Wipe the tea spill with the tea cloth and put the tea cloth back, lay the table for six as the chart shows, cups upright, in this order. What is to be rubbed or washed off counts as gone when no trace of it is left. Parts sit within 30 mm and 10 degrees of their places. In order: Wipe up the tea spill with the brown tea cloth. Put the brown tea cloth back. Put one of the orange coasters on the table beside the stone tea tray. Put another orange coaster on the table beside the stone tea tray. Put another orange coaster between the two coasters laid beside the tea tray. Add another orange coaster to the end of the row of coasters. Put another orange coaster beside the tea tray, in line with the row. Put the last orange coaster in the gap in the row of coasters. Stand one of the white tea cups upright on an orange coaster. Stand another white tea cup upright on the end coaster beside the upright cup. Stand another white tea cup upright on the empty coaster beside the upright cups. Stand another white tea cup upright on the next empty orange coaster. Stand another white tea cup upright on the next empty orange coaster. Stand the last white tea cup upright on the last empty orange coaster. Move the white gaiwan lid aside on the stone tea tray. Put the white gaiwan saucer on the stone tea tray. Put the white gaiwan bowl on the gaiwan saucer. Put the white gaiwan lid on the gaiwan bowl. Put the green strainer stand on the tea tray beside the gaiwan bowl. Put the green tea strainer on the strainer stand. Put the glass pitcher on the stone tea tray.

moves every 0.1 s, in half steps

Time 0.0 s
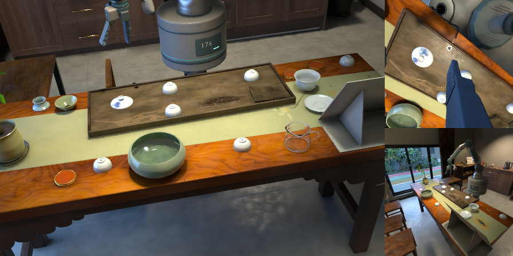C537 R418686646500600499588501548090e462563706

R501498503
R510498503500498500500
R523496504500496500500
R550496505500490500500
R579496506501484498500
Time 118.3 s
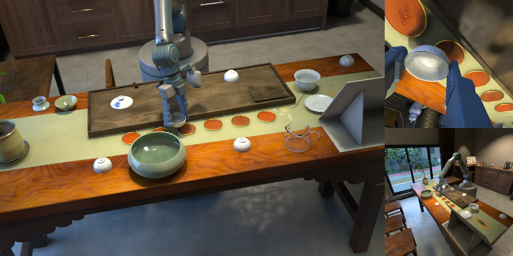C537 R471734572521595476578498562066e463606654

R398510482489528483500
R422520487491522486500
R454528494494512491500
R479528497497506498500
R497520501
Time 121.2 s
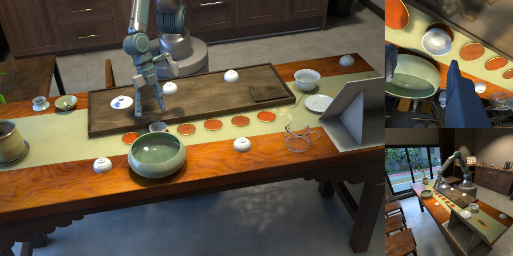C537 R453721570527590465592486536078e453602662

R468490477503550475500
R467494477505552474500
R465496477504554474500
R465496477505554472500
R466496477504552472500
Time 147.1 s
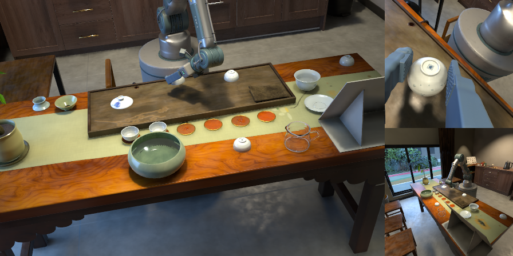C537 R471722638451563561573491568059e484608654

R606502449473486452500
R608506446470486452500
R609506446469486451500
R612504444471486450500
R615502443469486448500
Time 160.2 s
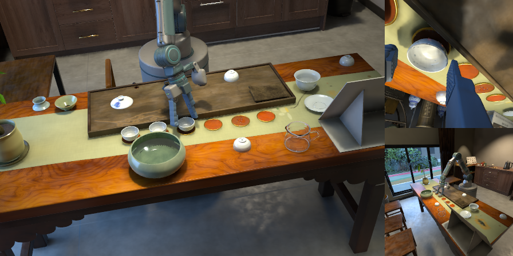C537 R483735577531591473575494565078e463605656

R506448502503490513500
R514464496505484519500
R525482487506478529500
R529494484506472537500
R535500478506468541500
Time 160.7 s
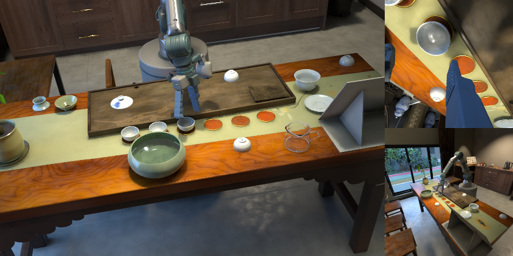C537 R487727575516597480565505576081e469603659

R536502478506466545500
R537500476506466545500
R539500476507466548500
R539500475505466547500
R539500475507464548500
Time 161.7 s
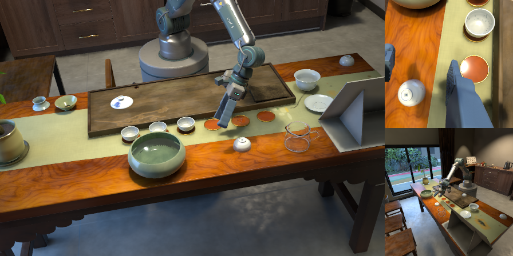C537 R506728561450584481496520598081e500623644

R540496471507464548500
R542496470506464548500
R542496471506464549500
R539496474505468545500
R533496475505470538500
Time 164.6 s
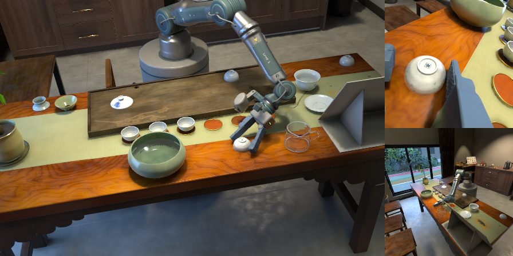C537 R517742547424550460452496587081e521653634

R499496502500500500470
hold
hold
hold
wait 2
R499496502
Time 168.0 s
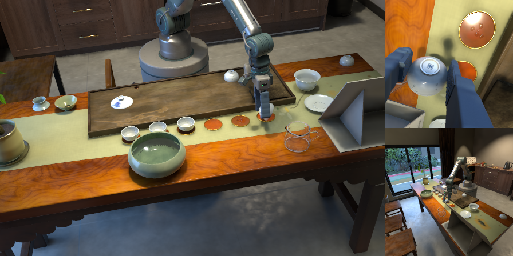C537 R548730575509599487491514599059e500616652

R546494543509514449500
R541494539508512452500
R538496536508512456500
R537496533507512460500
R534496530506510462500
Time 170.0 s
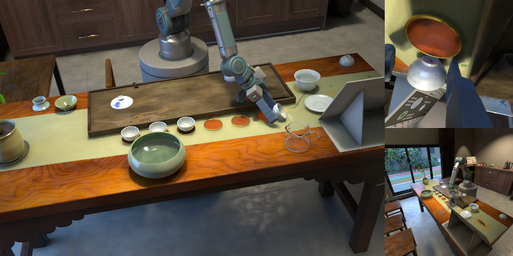C537 R565742590566574489516501599081e497618647

hold
hold
R499496504
R499496506500500502500
R501496508501500508500
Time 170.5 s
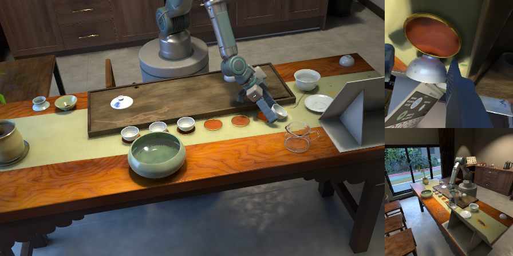C537 R565742591566575489516501599081e497618647

R501498506504500514500
R501496504505500517500
R500496502505500521500
R500496502504500526500
R500498502504500528500
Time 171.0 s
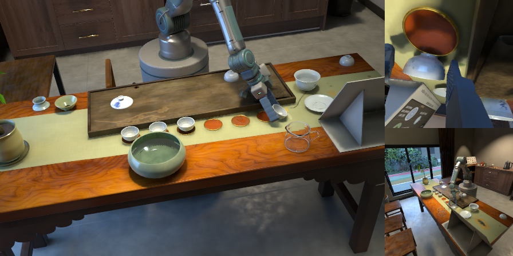C537 R566742591555583492516499599081e500617650

R500498502506500527500
R500498502506500527500
R500498502507500531500
R498498502508502537500
R498498502511502545500
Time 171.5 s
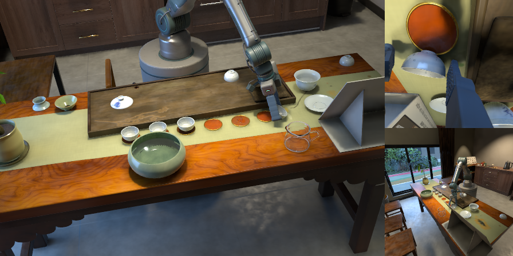C537 R566742592533594497516497599081e506619652

R498498500512502549500
R498498500511500551500
R496498503512500553500
R496498503511500551500
R498498502511502547500
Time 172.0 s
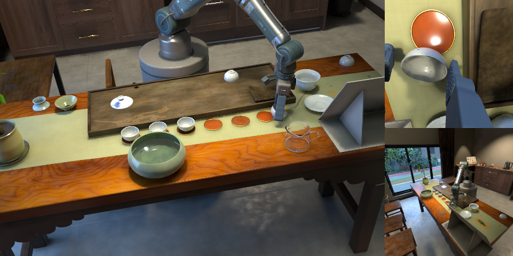C537 R566742592487599508519494598081e519632648

R498498502508502535500
R497498505506500523500
R497496505
R496496503501500504500
hold
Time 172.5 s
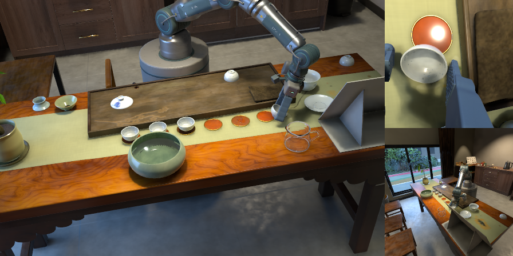C537 R566741592470595513521494598081e526641646

R498500500
hold
hold
R498498498495498497500
R495498497493498495500
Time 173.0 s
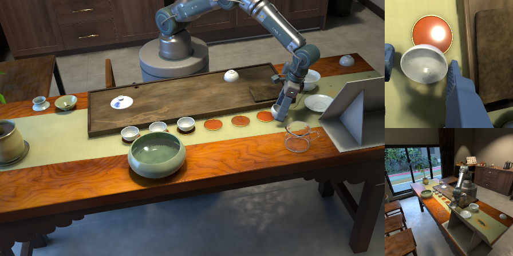C537 R566742592470595512521495598081e526641646

R495496497491498496500
R495496497493498497500
hold
R498498500
hold
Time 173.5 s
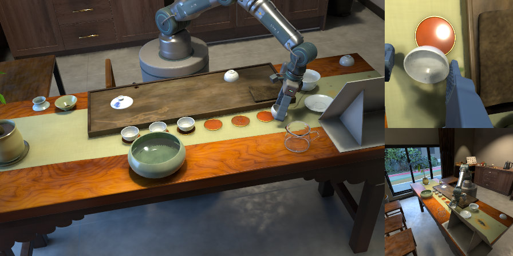C537 R566742591472596507520499598081e525638648

R498498500500500500473
hold
hold
hold
hold
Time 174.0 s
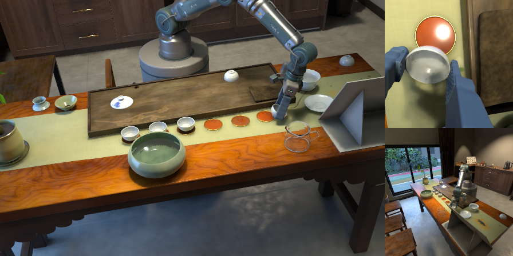C537 R566742591472596507520499598065e525639648

hold
R498496502
R498492502
R498482500
R498470500
R498466500
R496470501
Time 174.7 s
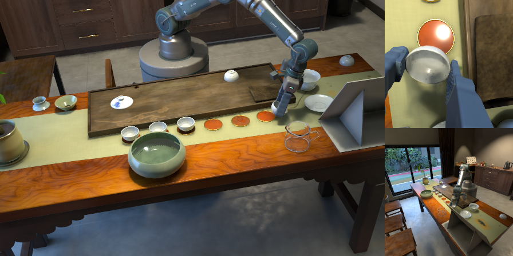C537 R566737591472596507520499598065e524637649

R498480500
hold
hold
hold
R494484501500502498500
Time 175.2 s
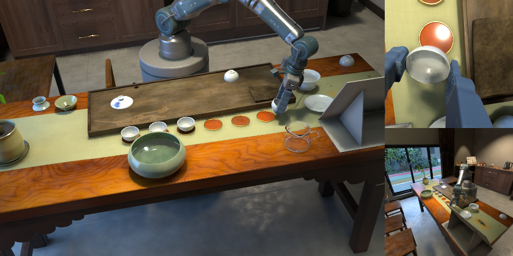C537 R566735591472596507520499598065e524636649

R488472500499504496500
R469462496496510491500
R445462491493518485500
R413472485489528478500
R390484481487536473500
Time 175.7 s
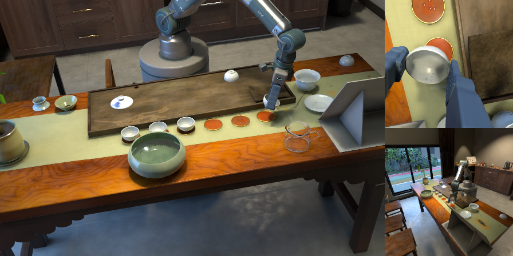C537 R556728589482598505531501595065e513624651

R378494479486540469500
R377494478485542467500
R378496477484542468500
R380496480485540470500
R387504480485538471500
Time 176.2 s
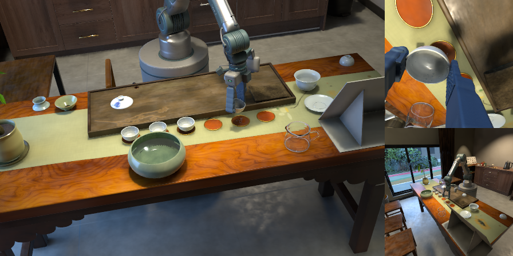C537 R526728583510599494562498578065e488608657

R397514482486534476500
R423536486488526481500
R450550491493516487500
R479552497497508495500
R494542500
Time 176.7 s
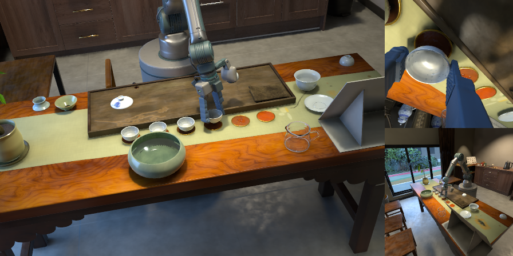C537 R508738580523596483576493565065e478607654

R502524504
R500510503
R500500503
R500500503500500500513
hold
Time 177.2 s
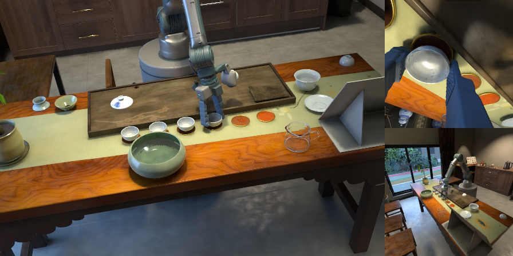C537 R508741580523596482576494565065e479608652

hold
hold
hold
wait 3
R503496503
hold
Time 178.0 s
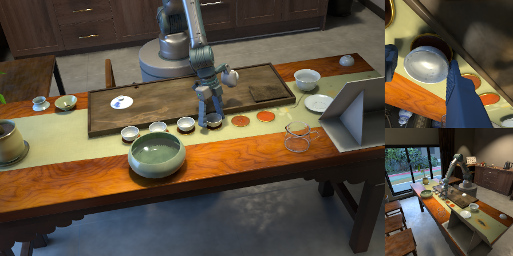C537 R508741580523596483576494564078e479609652

hold
hold
R500494503
R502488504
R501474506
R499458507
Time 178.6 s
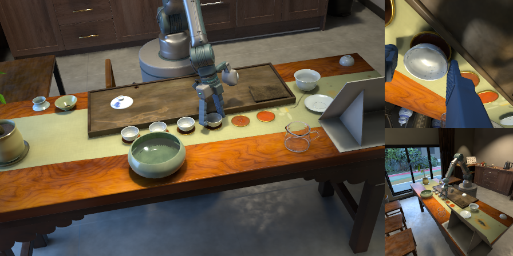C537 R509739580523596483576494564078e479607654

R498438509
R499428514502498504503
R507434532504490514503
R520448554509482523503
R535470576512476535500
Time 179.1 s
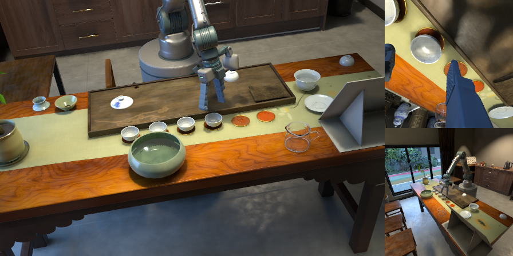C537 R510724587516598486572498569081e478601665

R542486592515470542500
R547496601516466548500
R546498603519464550500
R545498604518464551500
R546496602519466550500
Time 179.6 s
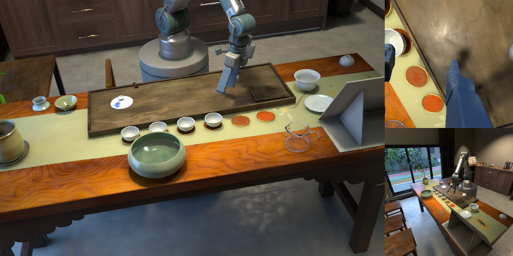C537 R521723610478598499548512587081e492601671

R547496605517466550500
R545496603518466549500
R547496602520464550500
R546496600521466550500
R548496602520466550500
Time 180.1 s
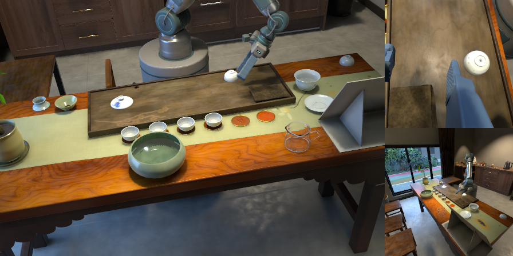C537 R534721635440580499515512598081e513609676

R546494600518466549500
R546494594518468546500
R539494583518472541500
R528496562514480532500
R517496540508486521500
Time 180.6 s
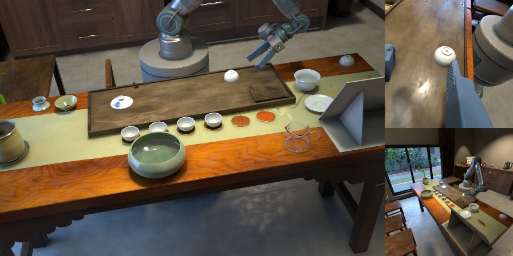C537 R545720656416554489486499599081e534621686

R507498519504494511500
hold
hold
hold
hold
hold
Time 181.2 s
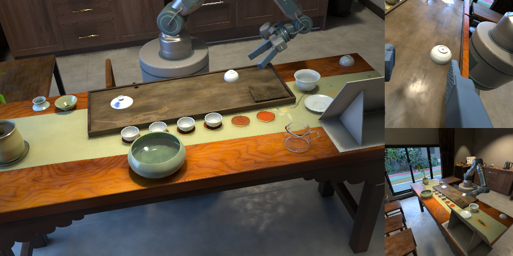C537 R546720659414550488484497599081e536623688

hold
R494498501
hold
hold
R498498500
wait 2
R487498501
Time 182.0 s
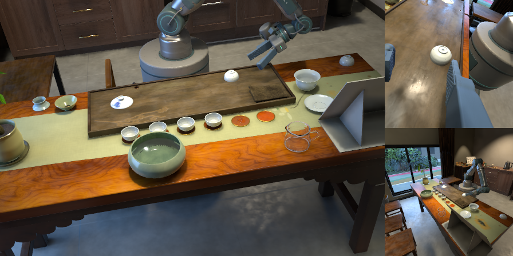C537 R545720659414550488484497599081e536623687

R472498504
R448496504
R429496506
R419496505
R424496507
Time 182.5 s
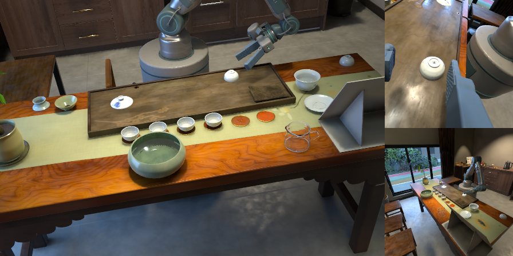C537 R531720660414550487484497599081e530617688

R443496505
R462498503
R481498502
hold
hold
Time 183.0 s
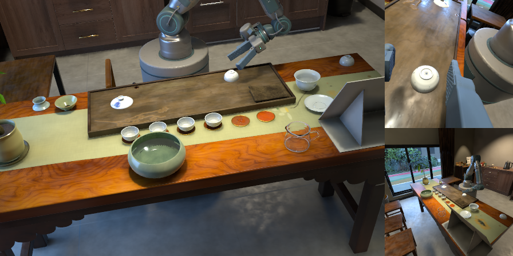C537 R524720660414550488484497599081e526613688

R494510499
R486526499
R478546497
R474558496
R481552495
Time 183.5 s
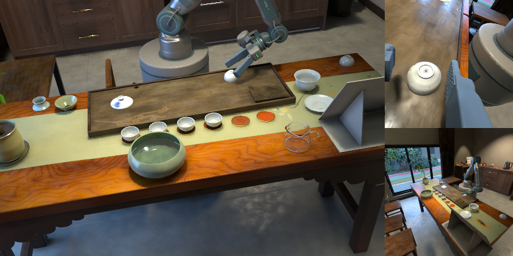C537 R520730659414549488484497599081e529617685

R489538495
R495522497
R497512497
hold
hold
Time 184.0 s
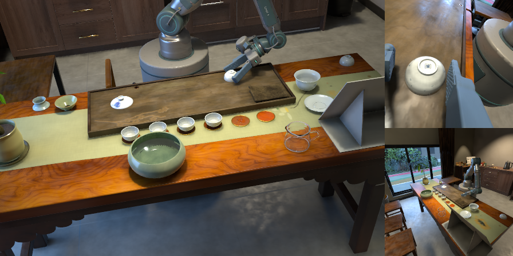C537 R520735658414550488484497599081e532621683

R498498500500500498470
hold
R498498501500500500500
hold
hold
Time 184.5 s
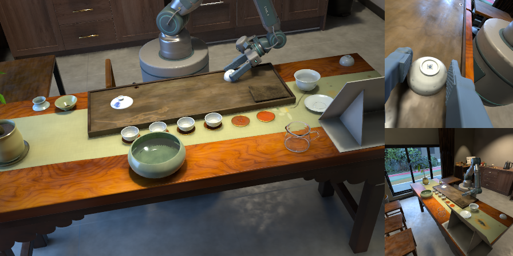C537 R520735658414550488484497599059e532620684

R498498500
R498496500
R498492500
R498486501
R498474501
R498464501
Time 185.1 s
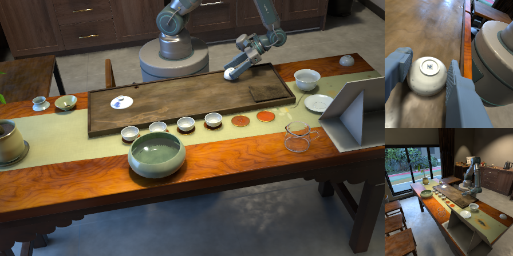C537 R520732658414550488484497599059e531619684

R498464500
R498474500
R498484500
hold
R498498501
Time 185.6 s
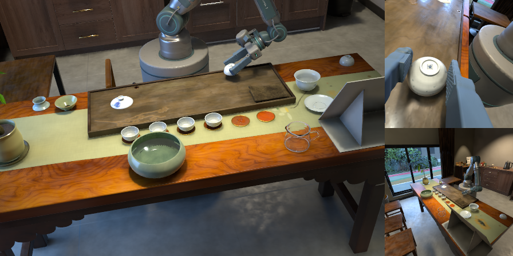C537 R520727658414550488484496599059e528616685

hold
hold
R498488500500500498500
R500476498501502494500
R504470493506508485500
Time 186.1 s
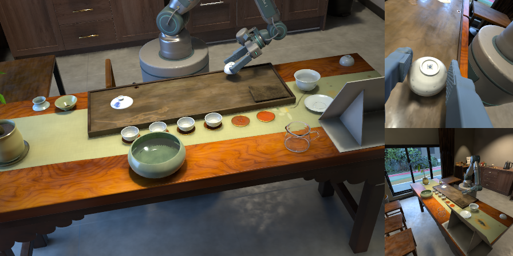C537 R520725658415552489485496599059e526614685

R508472485508512475500
R514482475512518464500
R521494470514520454500
R525502464514522448500
R526504464511520445500
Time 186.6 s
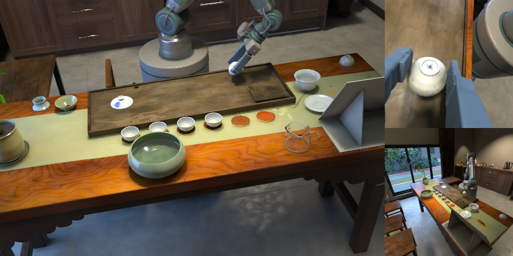C537 R525723651439579508498488599059e511605682

R528504459508518445500
R531504455504516442500
R535502447501514442500
R537500442495514440500
R540500437490512442500
